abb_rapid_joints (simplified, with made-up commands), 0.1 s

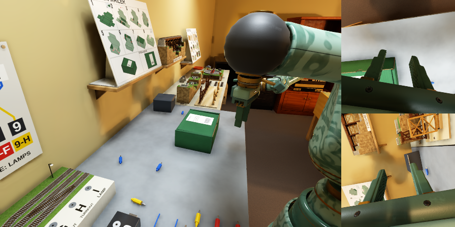R joints 60 63 -87 124 -12 -65 28, 545 -240 167, 98 14 -17, -17 -5 -99, 44. L joints 113 53 -108 135 120 -95 109, 355 200 178, 1 0 -100, 1 100 0, 44. Torso joints 313. Base. Camera 184 797 465, 57 -71 -42, -78 -63 1
T_ROB_R: MoveAbsJ [60.5,63.1,-86.8,124.4,-12.1,-65.4,27.7], v10, fine, tool0;
T_ROB_R: g_MoveTo 44.2;
T_ROB_L: MoveAbsJ [113.2,52.9,-108.2,134.8,120.2,-95.1,108.6], v10, fine, tool0;
T_ROB_L: g_MoveTo 44.0;
Set_torso [313.3];
Set_base [0.0,0.0,0.0];

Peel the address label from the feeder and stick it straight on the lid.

Stop;
